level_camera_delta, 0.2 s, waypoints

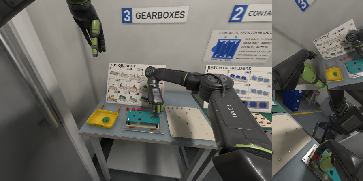R 121 382 430, 2 100 -2, 10 -2 -99, 16, tips 16 32 124, 24 63 125, 6 63 125, -10 43 56, -22 42 51. L -139 54 397, 1 100 -1, 9 -1 -100, 96, tips 15 12 123, 21 -106 124, 4 -106 125, -13 -107 121, -28 -104 102. Base. Camera 444, 0 50 87, 100 0 0

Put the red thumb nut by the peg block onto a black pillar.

R501500499501524500485t501518494i498490497m499490496r500500500l501499501 L500500500t500499500i500500500m500500500r500501500l500501500 B500500500
